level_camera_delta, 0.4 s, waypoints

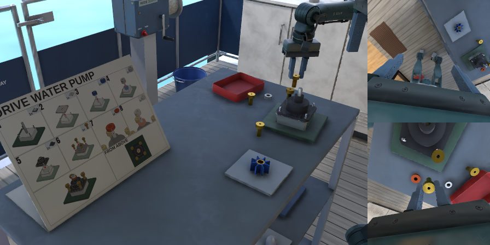R 392 521 1155, 0 100 0, -100 0 -6, 26. L 334 242 614, 0 100 0, -9 0 100, 110. Base. Camera 1510, 0 53 85, 100 -1 0

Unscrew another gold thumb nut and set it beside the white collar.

R486536535501597501490 L500500500 B500500500
